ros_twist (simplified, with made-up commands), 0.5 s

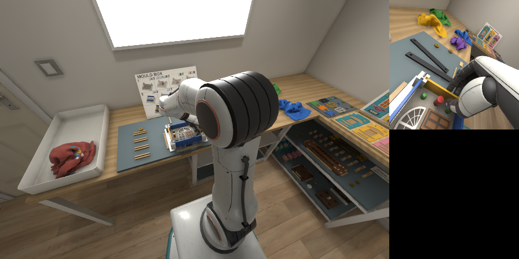R 520 -91 71, 2 -13 -99, -1 -99 13, 16, tips 21 48 177, 34 85 178, 9 85 178, -14 57 93, -30 55 83. Base. Camera 16 130 669, 64 -23 -74, -34 -94 0

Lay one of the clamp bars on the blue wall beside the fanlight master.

twist: {linear: {x: 0.071, y: -0.067, z: 0.105}, angular: {x: 0.09, y: 0.04, z: -0.03}}
gripper: {position: 0.011}
thumb: {thumb_x: 0.000, thumb_y: 0.006, thumb_z: -0.001}
index: {index_x: 0.000, index_y: -0.006, index_z: -0.001}
middle: {middle_x: 0.000, middle_y: -0.005, middle_z: 0.000}
ring: {ring_x: -0.002, ring_y: 0.000, ring_z: 0.000}
little: {little_x: 0.000, little_y: 0.002, little_z: 0.002}
cmd_vel: {linear: {x: 0.000, y: 0.000}, angular: {z: 0.000}}
